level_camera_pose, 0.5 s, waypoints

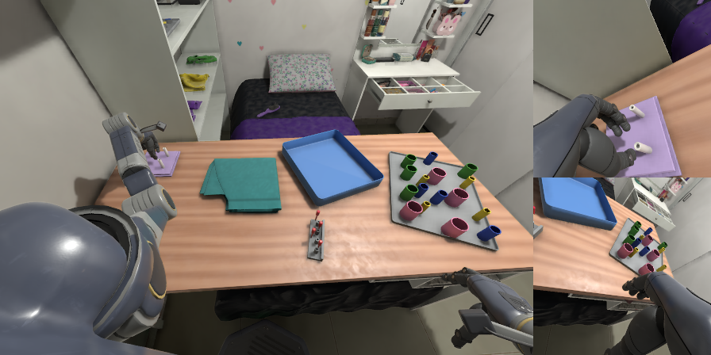R 372 480 79, 0 100 0, 41 0 91, 96, tips 15 -12 123, 21 106 124, 4 106 125, -13 107 122, -28 104 102. L -453 571 632, 0 100 0, 31 0 -95, 25, tips 15 -27 125, 24 -67 125, 6 -67 125, -10 -40 66, -21 -39 60. Base. Head 24 49. Camera 665, 0 75 66, 100 0 0
R593620270500600500541500591096t500500500i500500500m500500500r500500500l500500500 L387643408500600500531500405025t500500500i500500500m500500500r500500500l500500500 B500500500 E500500

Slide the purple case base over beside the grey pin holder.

L387657408500600500531500405025t500501500i500500501r499500500
